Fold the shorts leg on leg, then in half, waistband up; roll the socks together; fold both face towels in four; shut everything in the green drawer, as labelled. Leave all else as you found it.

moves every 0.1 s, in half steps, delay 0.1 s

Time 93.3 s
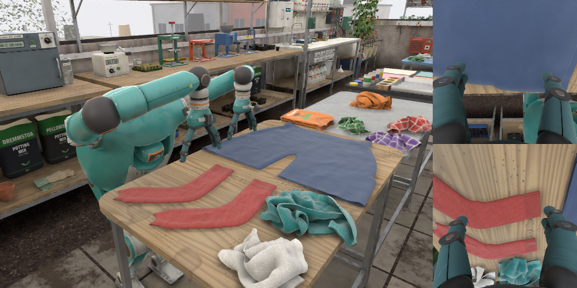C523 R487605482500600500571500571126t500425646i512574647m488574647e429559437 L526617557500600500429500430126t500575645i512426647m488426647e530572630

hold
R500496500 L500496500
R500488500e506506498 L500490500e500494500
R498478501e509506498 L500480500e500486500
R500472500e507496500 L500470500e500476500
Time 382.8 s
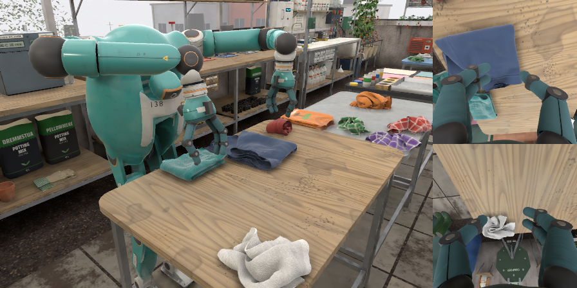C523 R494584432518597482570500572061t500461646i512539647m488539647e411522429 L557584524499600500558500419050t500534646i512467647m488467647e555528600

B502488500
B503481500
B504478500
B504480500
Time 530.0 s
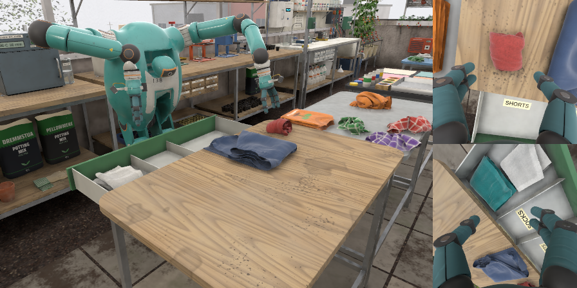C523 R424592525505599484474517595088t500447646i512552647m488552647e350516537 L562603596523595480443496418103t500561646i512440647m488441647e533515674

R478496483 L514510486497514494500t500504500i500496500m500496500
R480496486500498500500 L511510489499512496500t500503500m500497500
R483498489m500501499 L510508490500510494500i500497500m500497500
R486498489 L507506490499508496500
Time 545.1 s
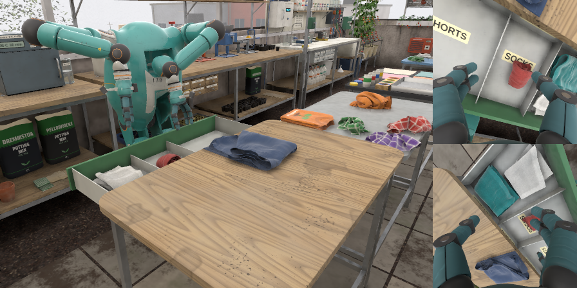C523 R419591521505599484473517595089t500446646i512552647m488553646e345515539 L463612574519596481465489407094t500556645i512445647m488445647e501519630

hold
hold
hold
R508502503499498499500t500499499i500501499m500501500 L508500503499496501500t500501500i500499500m500499500
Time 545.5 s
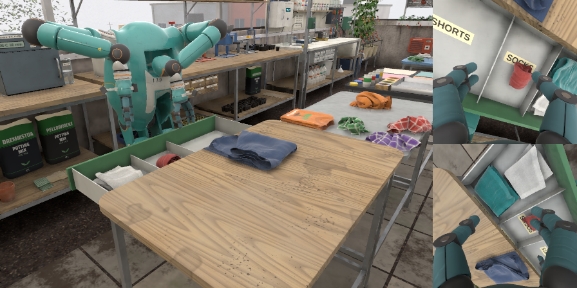C523 R419591521505599484473517595089t500446646i512552647m488553646e345515539 L464611574519597482466489407094t500556645i512445647m488445647e502519630

R517504506499496499500t500498499i500502499 L520498509499492504500t500502500i500498500m500498500
R524506510499494499500t500498500 L525498512497492506500
R527506510499494499500t500498500i500503500m500502500 L528496512497490506500t500502500i500498500m500498500
R528508512497494497500i500502500 L532496516497488506500
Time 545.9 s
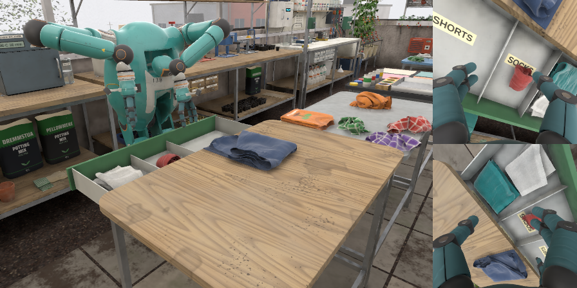C523 R424593523507598483470518594093t500444645i512554646m488554646e348516537 L469611577516597481472486405097t500558645i512444647m488444647e507518634

R531508512497492497500t500498500i500503500m500503500 L535496516497486506500t500502500i500498500m500498500
R539510515497490497500 L541498519497486508500m500498500
R545512515497488497500t500497500i500503500m500503500 L546496519496482510500t500503500i500497500m500497500
R551514517497488494500e538508488 L552496519496480510500e539492543
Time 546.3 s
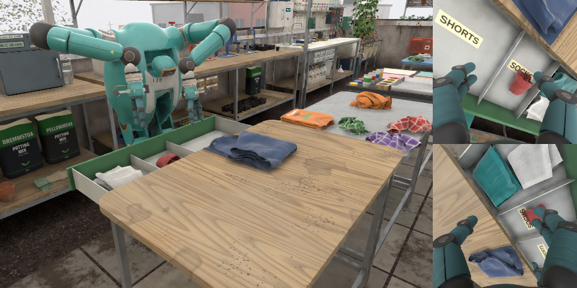C523 R432595525510598481464521591097t500442645i512557646m488556646e354519535 L478610580513597480485482403101t500560645i512442647m488442647e515518642

R554514520496488493500t500497500i500503500m500503500 L555496519494478511500t500503500i500496500m500496500
R561516525496486493500t500497500i500503500m500503500 L558498519494476511500m500497500
R566518525496484496500m500503500 L561498516493474513500t500503500i500497500m500497500
R570520523494482494500t500496500i500504500m500504500 L561498510494472514500t500503500i500497500m500497500
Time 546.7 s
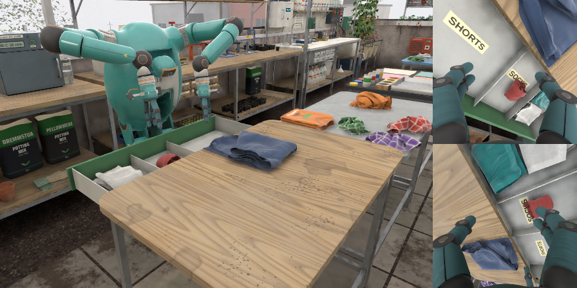C523 R445598530516597480455525586104t500439645i512560647m488560647e365522532 L490609584508597478504477403108t500563645i512438647m488438647e523518652

R575522525496482493500t500497500i500503500 L559500506493470515500t500504500i500497500m500497500
R573524526496484493500t500496500i500504500m500504500 L551500498491470514500i500497500m500497500
R575524525497486494500 L548500492491470511500t500503500i500497500m500497500
R575524525497486494500t500497500i500503500m500503500 L543502486491468506500
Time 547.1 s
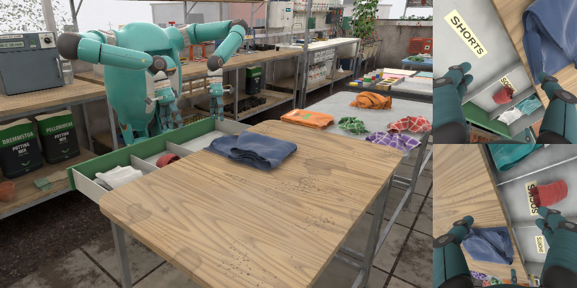C523 R462603536523595480446530579112t500435645i512564647m488564647e379528532 L502609583503596473529474408116t500567645i512434647m488434647e529520661

R573524523499486493500i500503500m500503500e562518506 L540506483492468500500t500502500i500498500m500498500
R569524522499488493500t500498500m500503500 L537506481492468497500
R568520520497490494500t500497500i500503500m500503500 L536508479492470497500t500502500i500498500m500498500e497504491
R562520520497490494500 L533510482492472500500e497506491
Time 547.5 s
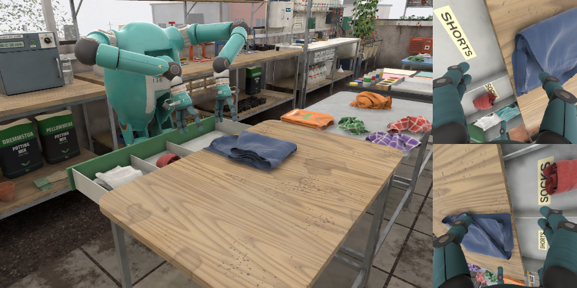C523 R478609540529594481441533573119t500432645i512567646m488568647e392532533 L510610579510594469550468419121t500569645i512432647m488432647e529522660

R558520519497490494500t500498500i500502500m500502500 L530510482492474500500
R552518516499490496500 L527510482493476499500m500499500
R545518515499492496500t500499500i500501500m500501500 L523510483496480499500t500501500i500499500m500499500
R539514512499494496500 L520508483496482499500
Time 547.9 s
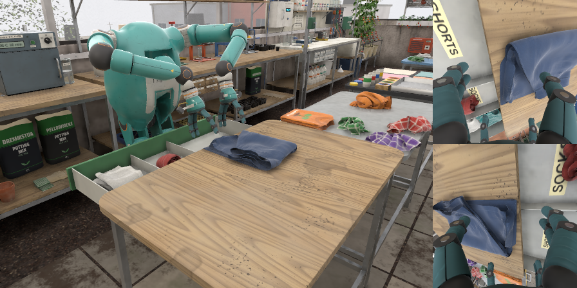C523 R489613544534592482437536568123t500430645i512570646m488570646e401537536 L516613575516593467563464431124t500571645i512430647m488430647e528525658

R534512509499494499500t500499500i500501500m500501500 L516508485496484499500m500499500
R531510509499494499500 L514508489496486499500
R525508509500496497500t500499500i500501500 L513506490496488499500t500501500i500499500
R521508507500496497500 L510506490497490500500
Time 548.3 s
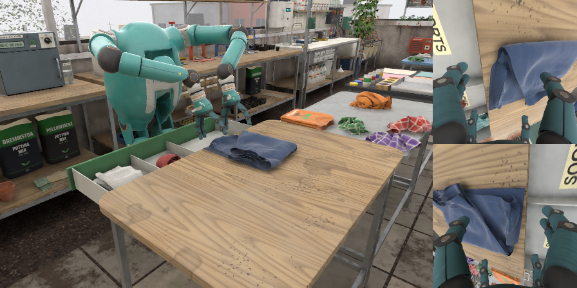C523 R496615546536592483435538566126t500428645i512571646m488571646e407539539 L520614572521592466570462440126t500572645i512429647m488429647e527527657

R518508504 L509506492497492500500
R511506503499498499500
L501500499
hold
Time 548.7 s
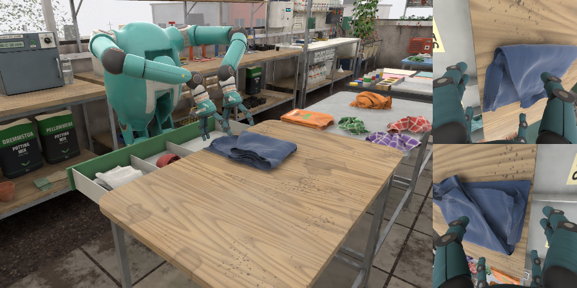C523 R499616547537591483434539564126t500428645i512571646m488571646e409540540 L521615571522591466572461443126t500573645i512429647m488429647e527528656

hold
R500506500 L500506500
R503512500m500501500 L501512499
R503518500 L503518497
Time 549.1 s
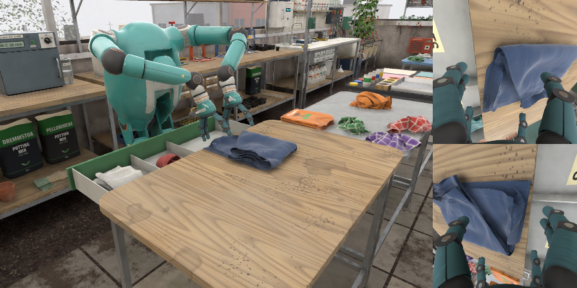C523 R499617547537591483434539564126t500428645i512571646m488571646e409541540 L521616571522591466572461443126t500573645i512429647m488429647e527529656

R503522500501500501500t500499500 L503524497m500499500
R503530500 L503532497
R506534500i500501500 L503536494t500501500i500499500
R506536500 L503536494
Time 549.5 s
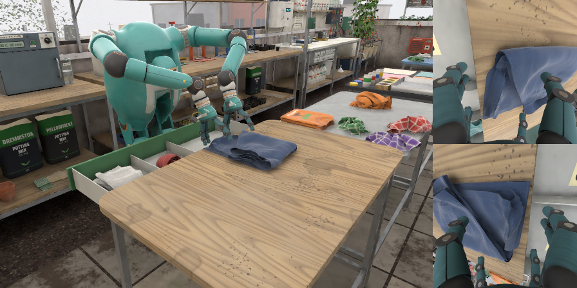C523 R500624547536592483434538564126t500427645i512571646m488572646e411545541 L522623570522591466572461443126t500573645i512428647m488428646e526533654

R506536500 L504536496
R504532499501500501500 L503532497
R503526500m500501500 L503526497
R503520500 L501518496e493506490
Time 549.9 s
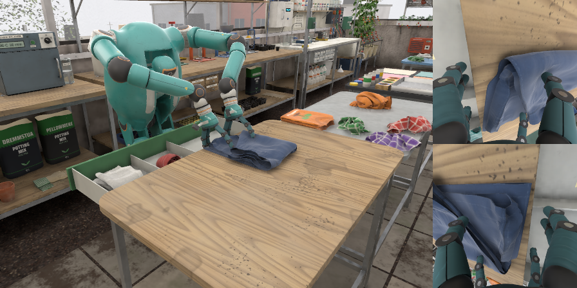C523 R501631547535592484433537565126t500427645i512572646m488572646e412549543 L522629569522591466572461443126t500574645i512427647m488428646e525539653

R501514499 L501514499e493504493
R500506500 L500508500e497504497
R500502500 Lt500500501
hold
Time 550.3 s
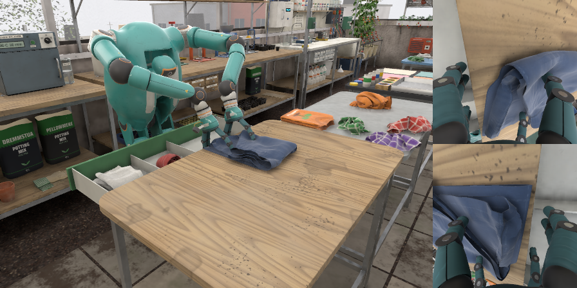C523 R501633547536592484433537565126t500426645i512572646m488573646e413551544 L522631569522591465572461443126t500575645i512427647m488428646e524539652

hold
Lt500498501
R501500501t500500501 L503502503
R506500506 L506502506t500498501
R507500510t500501501 L507502510
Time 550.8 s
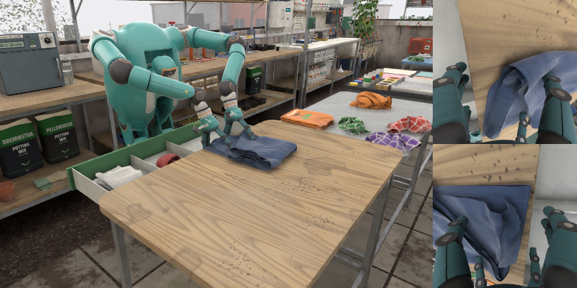C523 R501633547536592484433537565126t500426645i512572646m488573646e413551544 L522631569522591465572461443126t500575646i512427647m488428646e524539652

R507500510 L507502513t500497500
R508500511 L508502514
R508500514 L508502514
R510500518t500502501 L510500518t500497501
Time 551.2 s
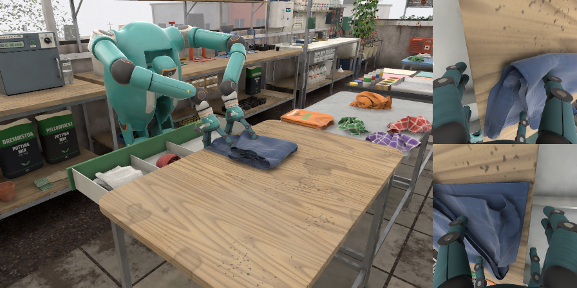C523 R503633549536592484433537565126t500426646i512572646m488573646e415551545 L524631572522591465572461443126t500574645i512427647m488428646e526538655

R511500520 L508500523
R512500524i500501500 L511502526m500499500
R512500527 L511502528t500497502
R512502530t500501500 L511502531
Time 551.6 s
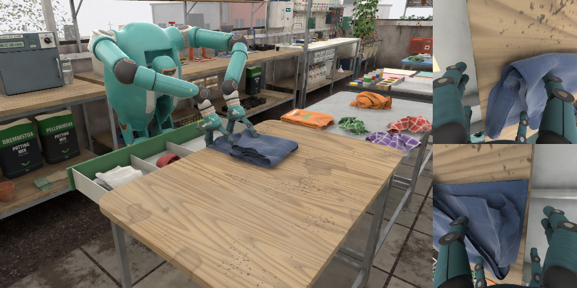C523 R505632554536592484433537565126t500426646i512573646m488573646e418551547 L526631576522591465572461443126t500574645i512427647m488427646e528537659

R511502531 L510500533
R510502533 L511500534
R510500533 L510502535
R508500534t500501500 L508502537i500499500
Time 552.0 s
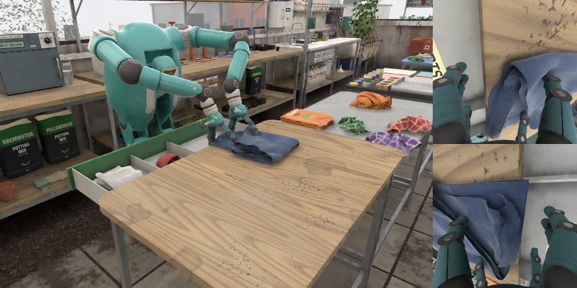C523 R507633561536592484433537565126t500426645i512573646m488573646e421552550 L528631584522591465572461443126t500574646i512427647m488427646e532536666

R507500535 L505502537e510490524
R505502534 L504502535
R504502533t500500501 L502502534
R501502533m500501501 L500504534
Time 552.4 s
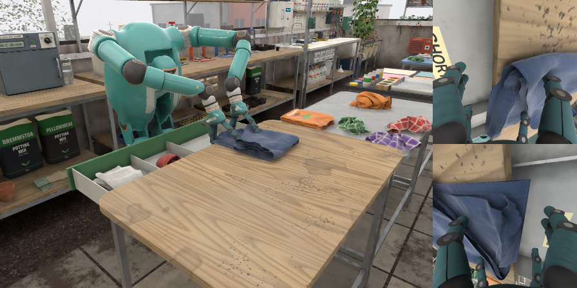C523 R509633569536592484433537565126t500426645i512573646m488573646e424553552 L529631591522591465572461443126t500575645i512426647m488427646e534534672

R500500531 L498502533
R500500528 L497502531
R498500527m500499500 L494502528
R497500523 L496502524
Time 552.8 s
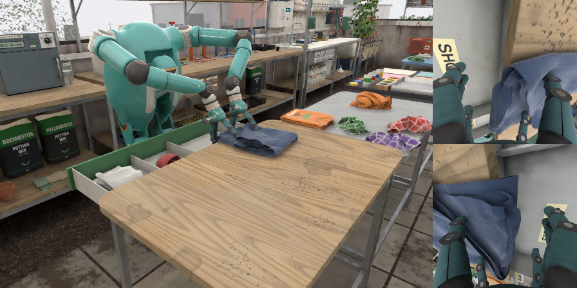C523 R509633575536592484433537565126t500425646i512573646m488574647e425554554 L529631598522591465572461443126t500575645i512426647m488427646e535534677

R497500520 L496502521
R497502517e507494504 L496502518
R498502516t500502500e507494504 L496502516
R498500513t500502500i500501500m500501500e504500501 L496502513m500499500
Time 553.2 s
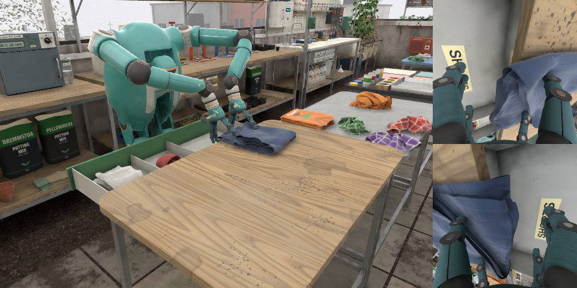C523 R508633579536592484433537565126t500425646i512573646m488573647e427553555 L528631602522591465572461443126t500575645i512426647m488427646e536534680

R497500511 L497502511
R499500507 L499502507
hold
Rt500501501 L499502501
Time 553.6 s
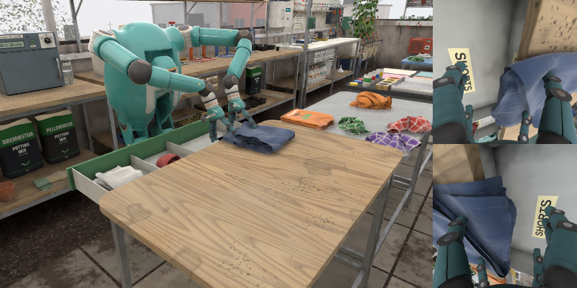C523 R508633581536592484433537565126t500425645i512575646m488574647e427553555 L528631604522591465572461443126t500575645i512426647m488426646e537534682

hold
hold
hold
R503502497
R507502493
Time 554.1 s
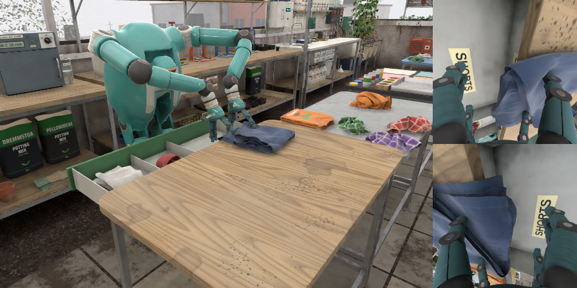C523 R508633581536592484433537565126t500425646i512575646m488574647e427553555 L527631605522591465572461443126t500575645i512426647m488426646e537534682

R513500487
R516500485 Lt500496502
R513500487
R510500490i500499501m500499500 Lm500501500
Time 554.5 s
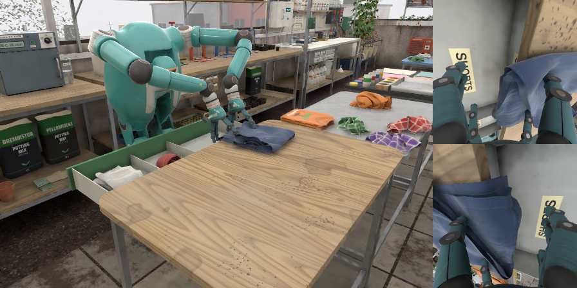C523 R510633579536592484433537564126t500426646i512575646m488574647e428553556 L527631605522591465572461443126t500575645i512426647m488426646e537534682

R506498494500500500500 L500496500501500499500
R501494499499500499500i500498501 L501492499t500497501e499490493
R499488501497500497500t500503501i500496501m500497501 L501488499500498497500i500501500e497488494
R497486503497502497500t500501500i500498500m500499500 L500486500500498494500m500501500
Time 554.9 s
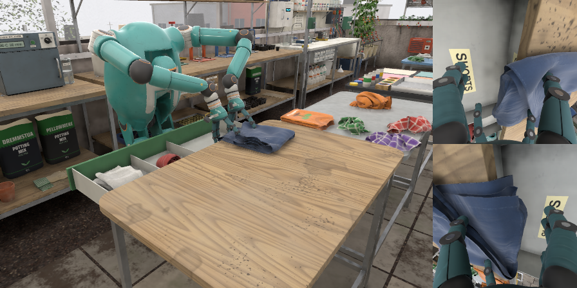C523 R511632578537592483434538564126t500426646i512573647m488573647e428552555 L528630605523591466572460443126t500574646i512426647m488427646e537532681

R497484503497502497500t500504501i500497501m500497501 L499484499499500493500t500497501i500503501m500504501
R496486504496500496500t500501499i500499499m500498499 L500484500499500493500t500499499i500503500m500503500
R497488503496500493500t500503501i500497501m500497501 L503486500499500490500t500497501i500504501m500504501
R499494501494502491500t500511503i500491502m500491502 L503492500499500487500t500489503i500510503m500509503
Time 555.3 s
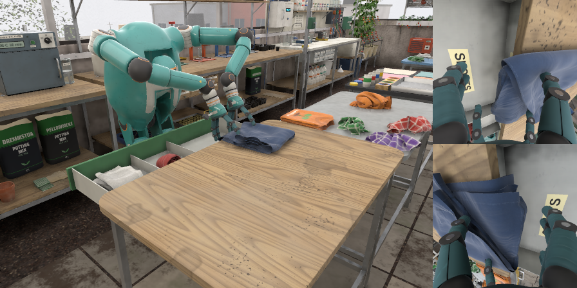C523 R510628578539590480435542563123t500430647i512570647m488570647e427551554 L528627605528589465570456444124t500571647i512430647m488430647e536531682

R497500503492502489500t500503499i500497499m500497499 L501498501497500486500t500497499i500503499m500503499
R497502503489502486500t500500498 L501502501496500482500m500502499
R499502501489504483500t500497497i500500498m500500498 L501502501493500479500t500502497i500499498m500500498
R499504501489504483500t500501498i500497499m500497499 L503502500493500479500t500496499i500503499m500503499
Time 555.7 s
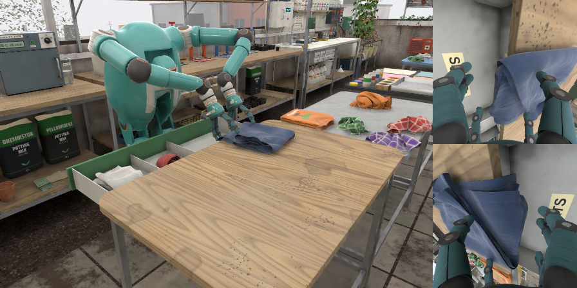C523 R510628579547584474441552561115t500434646i512565647m488565647e426553554 L529626605539584463563446445115t500567646i512435647m488435647e536534680

R497504503489502483500t500504500i500496500m500495500 L503502500493500479500t500497500i500504500m500504500e497518486
R499506504489502483500t500505500i500495500m500495500 L504504501495500480500t500496500i500505500m500505500
R499508501490504484500t500504500i500495500m500495500 L506506500496500482500t500497500i500505500m500505500
R501506501489502486500t500507500i500495500m500495500 L506506500496500482500t500493500i500505500m500505500
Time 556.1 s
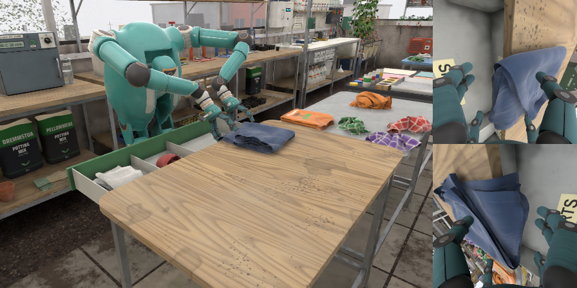C523 R510628579557575466450564558106t500437646i512561647m488560647e424557554 L530626605551575459554434448107t500563646i512439647m488439647e536539678

R500508503492502489500i500495500m500495500 L503506500496500484500t500493500i500505500m500505500e493510479
R500508503493502490500t500505500i500495500m500495500 L503506500496500487500i500505500m500505500e490492467
R500506500494502491500t500501500i500495500m500495500 L501504496497502489500t500499500i500505500m500505500e485472448
R499506499496502493500t500501500i500496500m500496500 L503504497497502491500t500499500i500505500m500504500e479458433
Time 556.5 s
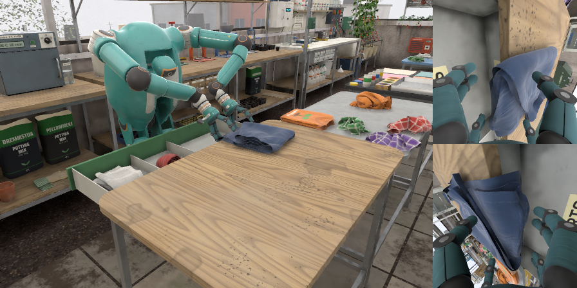C523 R510629579562567460457572554094t500444646i512555647m488555646e424561556 L531628605559568456546427450094t500556646i512445647m488445647e533537671

R499508501496500493500t500502500i500497500 L504504499499500493500t500499500m500503500e478462438
R500504503497500494500t500503500 L504500499499498493500t500497500e481474455
Rt500502500i500498500m500497500 Lt500499500
Rt500507500i500493500m500493500 L501502501500500500500t500494500i500506500m500506500
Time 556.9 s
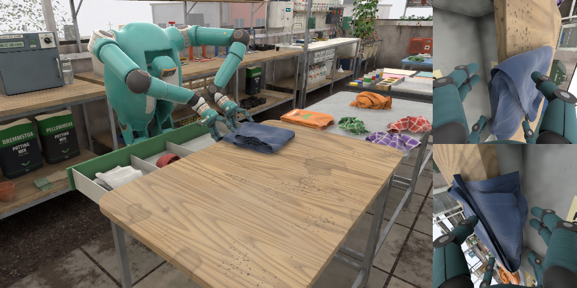C523 R510630579565564458460575553089t500446646i512551646m488552646e424563557 L532628605563564455542424451089t500554646i512449647m488449647e530531661

R500502500t500502500i500499500m500499500 Lt500498500i500501500m500501500
Ri500501500m500502500 L500500500t500496500i500503500m500503500
Lt500501500i500497500m500497500
Ri500502500
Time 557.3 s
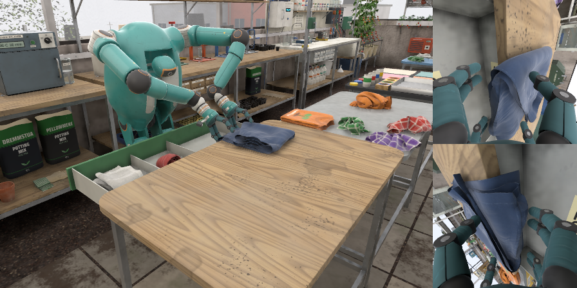C523 R510631579565564458460575553084t500448646i512549647m488550646e424563557 L532628605563564455542424451083t500551646i512451647m488451647e530532661

R503504497497500497500 L499504499e493496484
R507512493496502496500 L500508492499500499500e483494469
R507518490494502494500i500501500 L503512489497500497500t500501500i500499500m500499500e478494460
R509516489493502493500 L504512490496502496500e475492457
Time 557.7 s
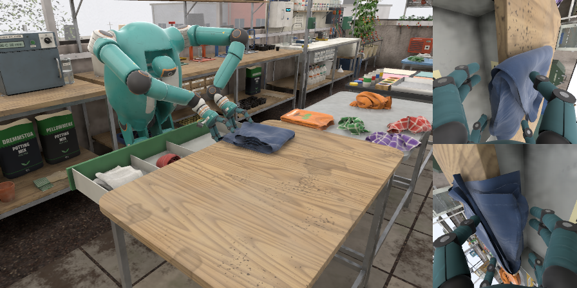C523 R511632578566561456462577552086t500448646i512551647m488551646e424565558 L532629604563563455542423451086t500552646i512449647m488449647e527530656

R511514489 L507512490497502497500e479496467
R517504486497500497500 L514504486497500497500e489498483
R519498482499500499500 L516500485e493500493
R517500483 L517504486e497502494
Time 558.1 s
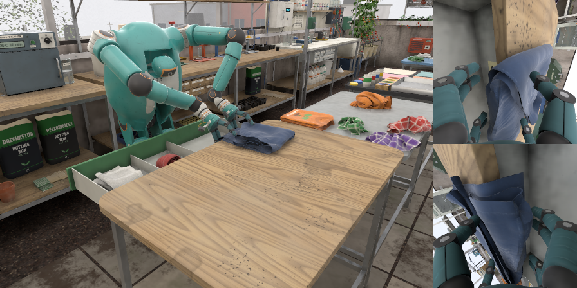C523 R514634575568558454465580549086t500448646i512551647m488551646e425566559 L534631601565560453539421453087t500553646i512449647m488449647e524530651

R514494486t500502500i500498500m500498500 L513502487499500499500t500497500i500502500m500502500
R506496494t500511500i500492500m500491500 L504500496t500490499i500507500m500507500
R500492500t500521499i500484500m500484500 L500494500t500495500i500505500m500505500
R497492503t500528496i500478499m500478499 L500494503
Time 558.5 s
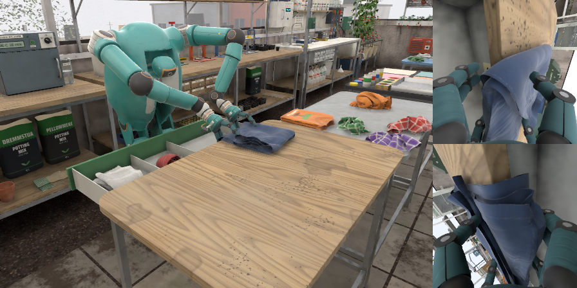C523 R517633573567558454465580549076t500454646i512547647m488546646e425565559 L536631599565559453539420453078t500547646i512452647m488452647e524530651

R497494503t500524495i500480498m500480498 Lt500501500i500504500m500504500
R499494501t500522494i500479496m500479496 L499496501
R499494504t500512496i500488497m500487497 L499496501t500499500i500505500m500505500
R497494506t500501500i500499500m500495499 L497496503t500497500i500504500m500504500
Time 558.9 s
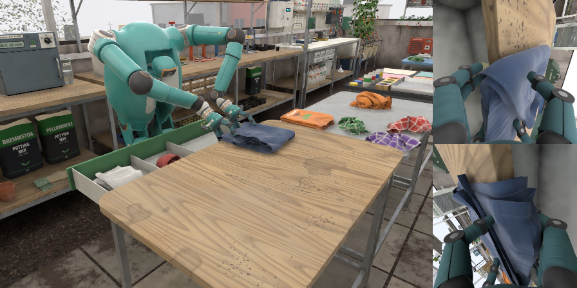C523 R516632573567558454465580549037t500475643i512527645m488531646e425565559 L536630600565560453539421453074t500547646i512456647m488456647e524529651

R497492506t500490502i500507501m500502500 L497496503t500496500i500505500m500505500
R496490507t500486503i500509501m500505500 L497496503i500504500m500504500
R496490507t500489502i500506501m500501500 L497496503t500496500i500505500m500505500
R497494506t500496501i500503501 L497498503t500495500i500504500m500504500
